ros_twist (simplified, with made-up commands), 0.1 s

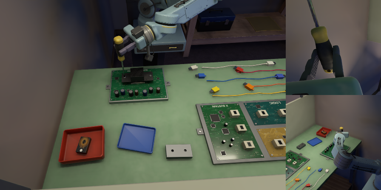R 559 -139 189, 47 -85 -23, 87 49 -2, 30. Camera 1055 -79 570, -61 1 -79, 5 100 -3

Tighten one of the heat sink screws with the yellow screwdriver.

twist: {linear: {x: 0.009, y: -0.008, z: -0.006}, angular: {x: -0.06, y: 0.01, z: -0.30}}
gripper: {position: 0.000}
